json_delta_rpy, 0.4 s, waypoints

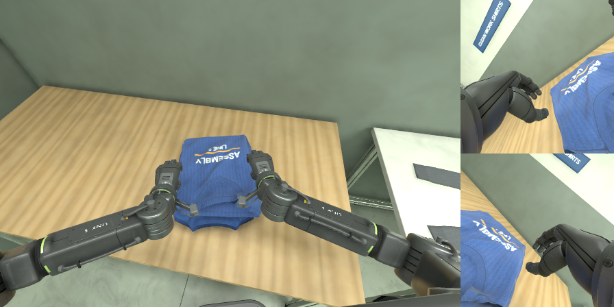R 507 -112 197, 50 4 -87, 86 6 50, 29, tips 13 19 104, 18 60 105, 3 60 105, -10 60 102, -23 62 92. L 498 112 195, 50 -3 -87, -86 5 -50, 28, tips 12 -19 104, 18 -60 105, 3 -60 105, -11 -60 102, -23 -63 92. Base. Head -6 52. Camera 128 -7 755, 62 -6 -78, -10 -99 0

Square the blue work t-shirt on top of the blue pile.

{"right": {"position": {"x": -48.0, "y": -1.9, "z": -48.4}, "rotation": {"roll": 0.6, "pitch": -10.3, "yaw": 0.9}, "grip": 0.31, "thumb": {"thumb_x": 0.0, "thumb_y": 1.0, "thumb_z": 0.0}, "index": {"index_x": 0.0, "index_y": -1.3, "index_z": 0.0}, "middle": {"middle_x": 0.0, "middle_y": -1.3, "middle_z": 0.0}, "ring": {"ring_x": 0.0, "ring_y": -1.0, "ring_z": 0.0}, "little": {"little_x": 0.0, "little_y": -0.8, "little_z": 0.0}}, "left": {"position": {"x": -48.2, "y": 1.5, "z": -50.3}, "rotation": {"roll": -0.7, "pitch": -10.3, "yaw": -0.7}, "grip": 0.31, "thumb": {"thumb_x": 0.0, "thumb_y": -1.0, "thumb_z": 0.0}, "index": {"index_x": 0.0, "index_y": 1.8, "index_z": 0.0}, "middle": {"middle_x": 0.0, "middle_y": 1.0, "middle_z": 0.0}, "ring": {"ring_x": 0.0, "ring_y": 1.0, "ring_z": 0.0}, "little": {"little_x": 0.0, "little_y": 0.8, "little_z": 0.0}}, "base": {"forward": -0.2, "left": 0.0, "turn_left": 0.0}, "head": {"pan": 0.1, "tilt": 0.0}}
